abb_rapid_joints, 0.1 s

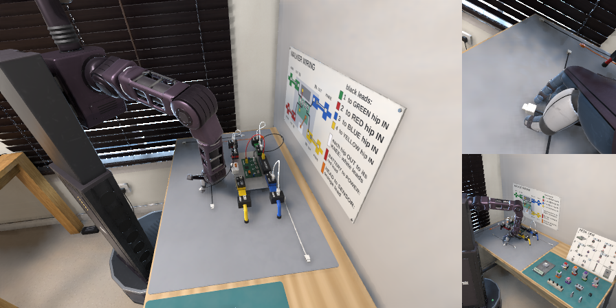R joints 22 88 -101 98 21 27 39, 161 -340 17, -20 25 -95, 77 63 0, 12, tips 12 22 105, 13 56 105, 5 37 62, -9 34 55, -18 33 50. Torso joints 712. Base. Camera -259 -829 646, 64 49 -60, 56 -82 -8
MoveAbsJ [22.0,87.6,-101.4,97.6,21.4,27.3,38.5], vmax, fine, tool0;
g_MoveTo 12.3;
Set_thumb [12.4,21.7,104.5];
Set_index [13.0,56.4,105.2];
Set_middle [5.5,36.8,62.4];
Set_ring [-8.6,34.2,55.4];
Set_little [-18.1,32.9,50.3];
Set_torso [711.7];
Set_base [0.0,0.0,0.0];

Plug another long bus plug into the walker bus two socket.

MoveAbsJ [21.6,86.8,-101.4,97.0,22.4,27.3,37.5], vmax, fine, tool0;
g_MoveTo 12.2;
Set_thumb [12.5,21.6,104.5];
Set_index [12.9,56.5,105.2];
Set_middle [5.4,36.9,61.9];
Set_little [-17.6,33.0,50.0];
Set_base [-0.1,0.0,0.0];
